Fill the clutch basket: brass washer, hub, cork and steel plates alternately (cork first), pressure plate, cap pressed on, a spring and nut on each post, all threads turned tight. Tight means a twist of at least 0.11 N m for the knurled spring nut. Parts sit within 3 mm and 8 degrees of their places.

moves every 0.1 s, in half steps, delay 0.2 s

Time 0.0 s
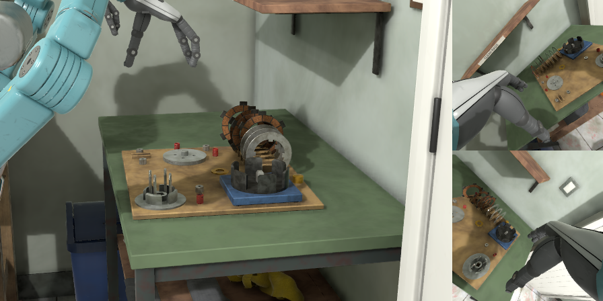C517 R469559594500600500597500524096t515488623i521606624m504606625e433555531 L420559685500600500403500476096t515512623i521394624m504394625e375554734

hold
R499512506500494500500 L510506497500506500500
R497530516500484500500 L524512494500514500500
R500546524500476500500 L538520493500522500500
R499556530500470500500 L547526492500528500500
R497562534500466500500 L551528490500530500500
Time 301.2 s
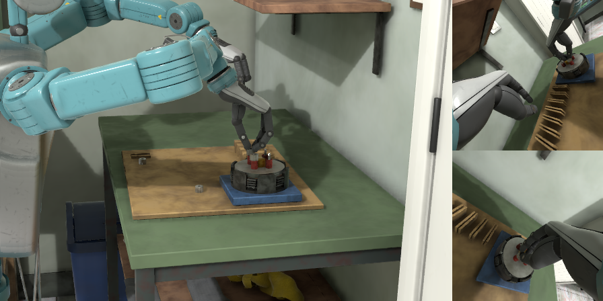C517 R513608624499600500599501484001t514541623i523557625m506557625e477555555 L505594679522597487417525550001t516465624i516441625m507457574e415549738

R500506502498596498500e506468590
R500506500498554496500
R500506500500518498500
hold
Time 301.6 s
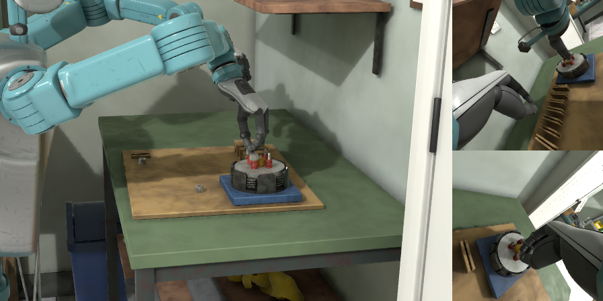C517 R513608624499600500559500419001t514541623i523557625m506558625e480548576 L505594679522597487417525549001t516465624i516441625m507457574e415549738

Rt502504499i500497499m500496498
R500502500
R500494500e494488501
R500490500500482500500e487476491
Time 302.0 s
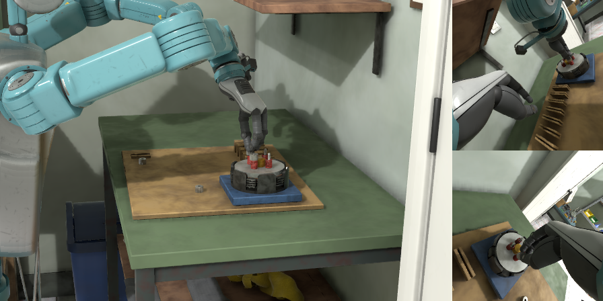C517 R513608624500600500552500415001t514542623i524557625m506558625e481548578 L505594679522597487417525550001t516465624i516441625m507457574e415549738

R500490500500440500500i499499500e482478457
R500494498502404500500t500502499e483500419
R500500498502392500500t499493502i500502501m500502501
R500502498502390500500
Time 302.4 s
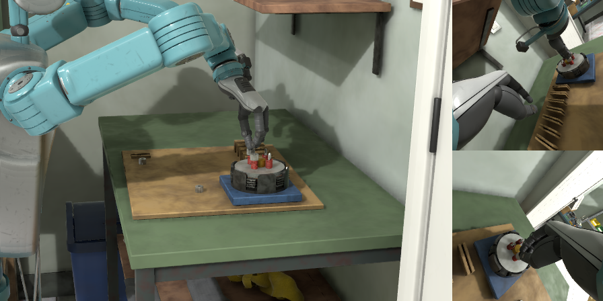C517 R513607624500600499568500427000t516544622i523555624m506555624e478545574 L505594680522597487417525549001t516465624i516441625m507457574e415549738

R500500498500388500500
R500500498500390500500e466544405
R500500498500394500500
R500500498502398500500
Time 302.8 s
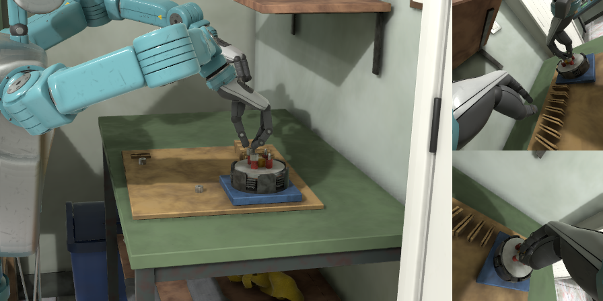C517 R512607624500600500600500500004t515538624i523556625m506557625e474552552 L505594679522597487417525549001t516465624i516441625m507457574e415549738

R502500498502404500500
R502500498500408500500
R502500500500408500500
R504502500500408500500e519524514
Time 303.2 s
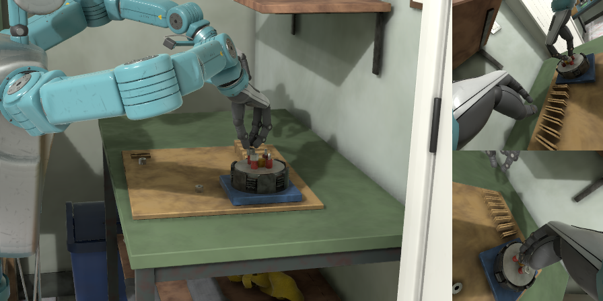C517 R512607624500600500573500569005t515537624i523557625m506557625e468561539 L505594679522597487417525549001t516465624i516441625m507457574e415550738

R504502500500404500500e531530532 Le500504504
R502502500500396500500
R500500500500390500500
R498500502500388500500
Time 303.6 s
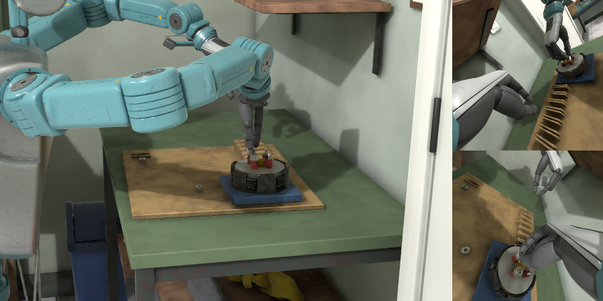C517 R513607623500600500512500599005t515537624i523557625m506557625e472567542 L505594679522597487417525550001t516465624i516441625m507457574e415550738

R500500502500388500500e544500599
R502500502500388500500
R500502502500400498500e528494600
R500514502498442498500
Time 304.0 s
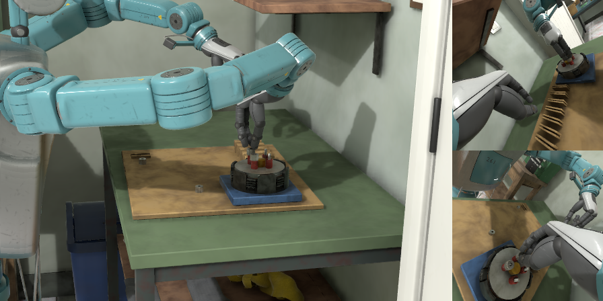C517 R513607624500600500444500583005t515537624i523557625m506557625e482568559 L505594679522597487417525549001t516465624i516441625m507457574e415550738

R500518500498496498500
R500514496498554498500
R500510496498594500500e474502408
R500510496498610500500t502500500e463498397
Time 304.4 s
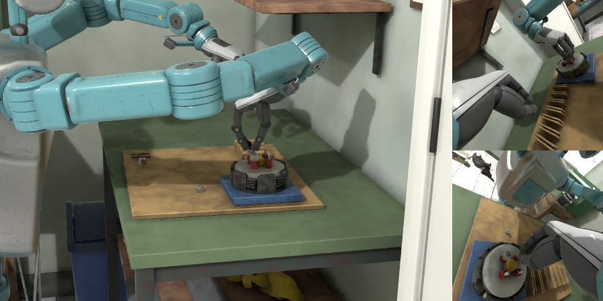C517 R513608624500600501410499543005t514537624i523557625m506557625e485568571 L505594680522597487417525549001t516465624i516441625m507457574e415550738

R500508498498614500500m500499500e453500398
R500508498500614500500e450502408
R500508498502612502500m500498500e451496424
R498508498502606502500i501500501e459496443
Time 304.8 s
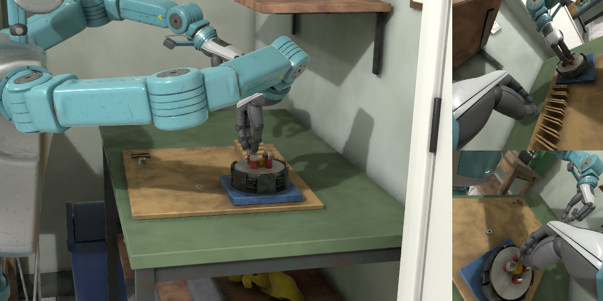C517 R513609624501600499463501593006t514536624i524557625m506558625e478568551 L505594679522597487417525549001t516465624i516441625m507457574e415550738

R498508498500598500500t502502501e473494464
R498508500500594500500t503502501
R498508500500594500500
R498508500500598500500m500498500
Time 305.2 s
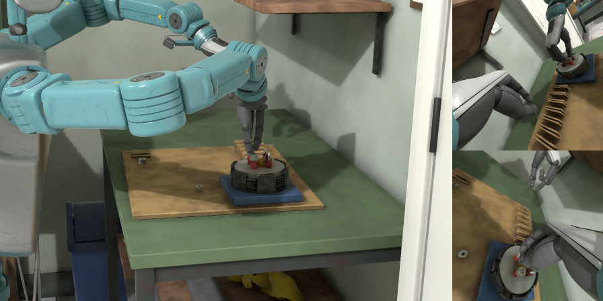C517 R513609624500600499539501592007t514536624i525557626m506558626e470567539 L505594679522597487417525549001t516465624i516441625m507457574e415550738

R498508500500602500500t502503499i499499499
R498508500502574498500m500497499
R500508500502532498500
R500508500500508500500t501503499
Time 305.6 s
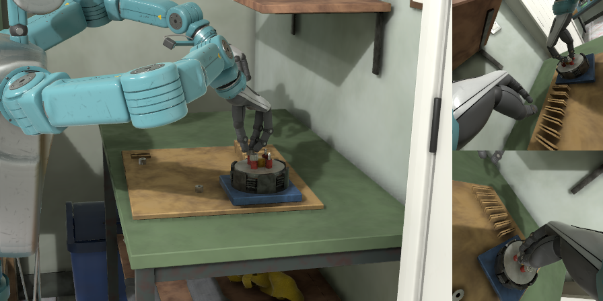C517 R512609624499600499590501544007t516536625i525558626m506558626e472563542 L505594679522597487417525549001t516465624i516441625m507457574e415550738

Ri499498500
Rt501504498
R500500500i499498499
Rt501505498m500497499
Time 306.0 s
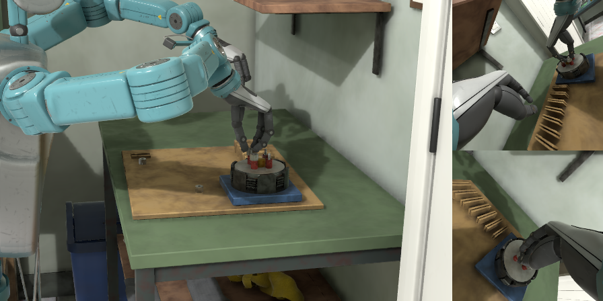C517 R513609624500600500595500531007t516535625i524558626m506557626e473562544 L505594679522597487417525550001t516465624i516441625m507457574e415550738

Ri499498499
Ri499498499
Rm500497498
R500500500t500504499
R498494500502500500500
R498492500502476500500i500497500
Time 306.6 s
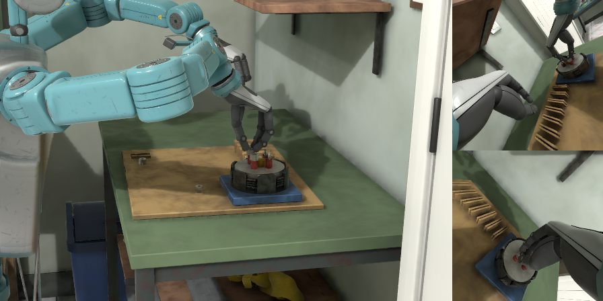C517 R513609624500600500595500531006t516536624i523557625m507557626e473562544 L505594679522597487417525549001t516465624i516441625m507457574e415550738

R498494500500434500500i500499500
R498498500500406500500t499498501i501501501
R500498500502400500500
R500498500502402500500t499497501
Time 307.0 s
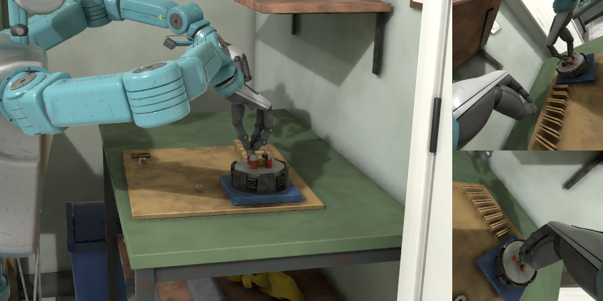C517 R513608624500600500586500551001t516540623i523555625m507557625e471564541 L505594679522597487417525550001t516465624i516441625m507457574e415550738

R500498502500404500500e513504515
R502500500500402500500m500502501
R502500500500398500500
R500502500502404500500
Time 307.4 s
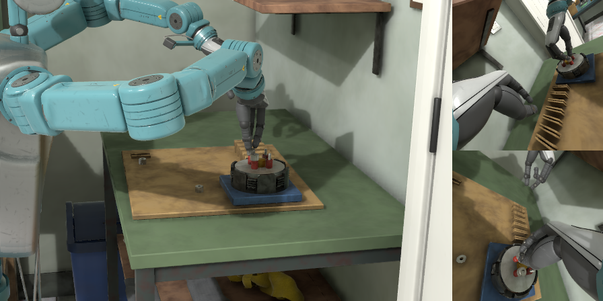C517 R513607624500600500530500595004t515537624i524557626m507554624e471568540 L505594679522597487417525549001t516465624i516441625m507457574e415550738

R500512502502440500500
R500518500500490500500e502502504
R500516498498548498500e479496466
R500516496496590500500m500503502e461494441
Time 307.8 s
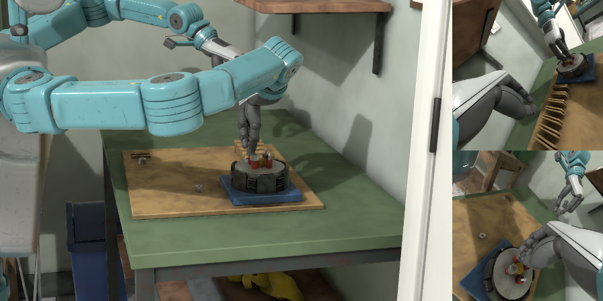C517 R513608624499600501469499595004t515537624i524557626m506555624e477570549 L505594680522597487417525549001t516465624i516441625m507457574e415550738

R500514496498602500500m500504503
R500514496500598500500
R498516496500596502500t500501500m500504504
R498516498500596502500
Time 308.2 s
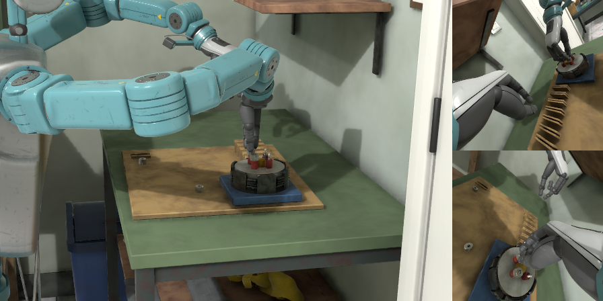C517 R513608624500600500520500598005t515536624i524557626m506555623e471568541 L505594679522597487417526549001t516465624i516441625m507457574e415550738

R498516498500598502500m500505504
R498516498500602502500m500506504e519476533
R498516498500606502500m501506505e529464556
R498516498500610500500m501507505e537458577
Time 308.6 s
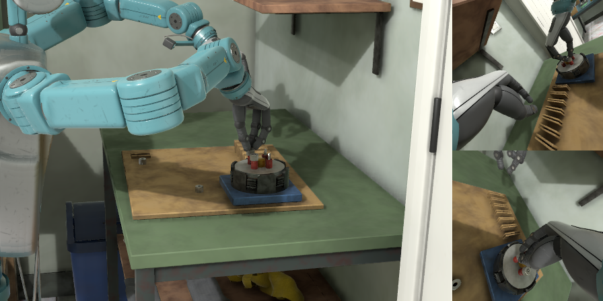C517 R513608624500600501579499562004t515537624i524557626m506555624e470566539 L505594679522597487417525549001t516465624i516441625m507457574e415550738

R500516500498614500500t501500500
R498516500500614502500m501508505
R498516500500612502500e529476602
R498518500498612500500t500499500m501509505e513454605
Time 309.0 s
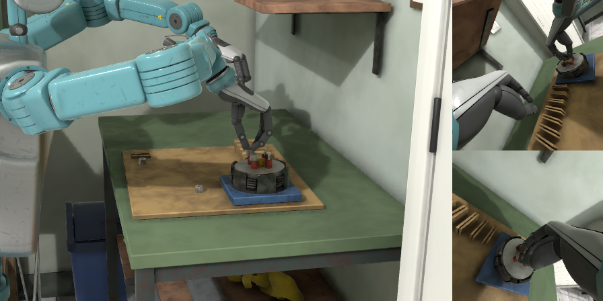C517 R513608624501600500599499486004t515537624i524557626m506554624e477557555 L505594679522597487417525549001t516465624i516441625m507457574e415550738

R500516502498600500500t499500500e498444596
R500514500500558498500m500510506e497470554
R500516498502520498500e499494516
Rm500509505
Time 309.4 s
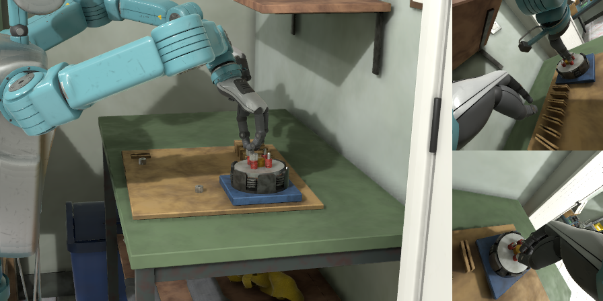C517 R513608624500600499566500425004t516537624i524557626m506555624e480548576 L505594679522597487417525550001t516465624i516441625m507457574e415550738

Rm501510505
R500514500m501511505
R500504500m501511505
R502498500500486500500m501511505
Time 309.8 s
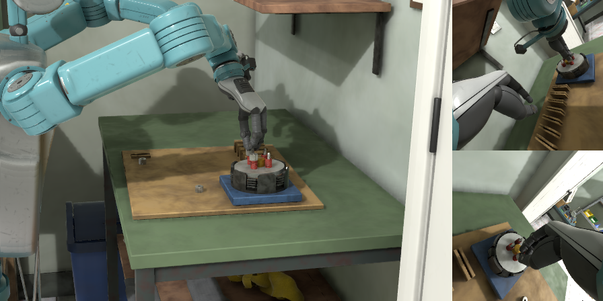C517 R512608624501600500552499415004t515537624i524557626m506555625e480546578 L505594679522597487417525549001t516465624i516441625m507457574e415550738

R502498498500446500500
R502502496502408500500m500508503
R501502494502390500500m500506502e479516395
R500500498502386498500m499494497
